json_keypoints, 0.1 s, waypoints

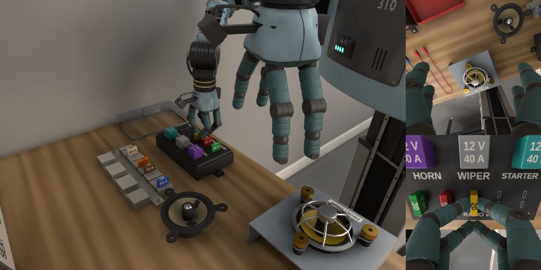R 359 -238 904, 0 0 -100, 42 -91 0, 1, tips 19 -8 129, 19 10 130, -19 4 129, -19 -4 129. L 377 165 1156, 0 0 -100, 0 -100 0, 112, tips 19 66 131, 19 -66 131, -19 -66 131, -19 66 131. Base. Camera 536 451 1328, -21 -83 -52, -97 24 1
{"right": {"points": [359.0, -237.5, 1024.3, 354.6, -227.9, 904.3, 363.4, -247.2, 904.3], "thumb": [18.8, -7.7, 129.0], "index": [18.6, 9.7, 130.1], "middle": [-18.6, 4.4, 129.5], "ring": [-18.6, -4.4, 129.5]}, "left": {"points": [377.5, 164.6, 1276.1, 377.3, 98.8, 1156.1, 377.2, 230.5, 1156.2], "thumb": [18.6, 66.1, 131.0], "index": [18.6, -66.1, 131.1], "middle": [-18.6, -66.1, 131.1], "ring": [-18.6, 66.1, 131.0]}, "base": [0.0, 0.0, 0.000]}

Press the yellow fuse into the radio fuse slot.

{"right": {"points": [359.2, -237.4, 1021.9, 354.9, -228.3, 901.9, 363.2, -246.4, 901.9], "thumb": [18.8, -8.8, 129.0], "index": [18.6, 10.8, 130.1], "middle": [-18.6, 5.5, 129.5], "ring": [-18.6, -5.5, 129.5]}, "left": {"points": [376.9, 165.1, 1276.1, 376.8, 99.2, 1156.1, 376.8, 230.9, 1156.1]}, "base": [-0.2, -0.2, 0.000]}
